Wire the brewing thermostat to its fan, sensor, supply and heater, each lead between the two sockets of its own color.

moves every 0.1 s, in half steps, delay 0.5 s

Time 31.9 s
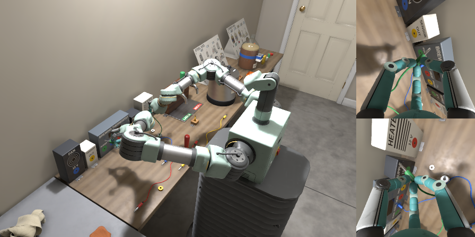C536 R471737578460581543556559442009t500479647i510500646m495497643e552666589 L432737515437574523430433526009t500520646i509498644m491498644e469667435

R498544502 L499544504e500538510
hold
R502510500 L502510498
hold
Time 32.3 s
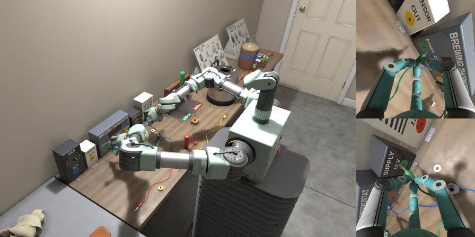C536 R465754579451581534566559454009t500479647i510500646m495497643e553680591 L428753520442573536438432539009t500520646i509498644m491498644e467681434

hold
hold
hold
R500498500502494502500 L500498502498502500500
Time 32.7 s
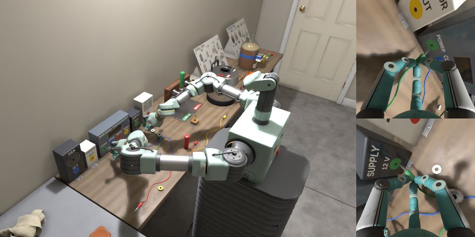C536 R465761579450580533567559455009t500479647i510500646m495497643e552688591 L428761521443573537438432539009t500520646i509498644m491498644e467687435

R498498502502490502500 L495498505
R493498505503486505500 L488498508496504499500
R491498507503484505500 L486496510
R488498510 L484496511
R486496510 L486496512
R488496508 L486496510
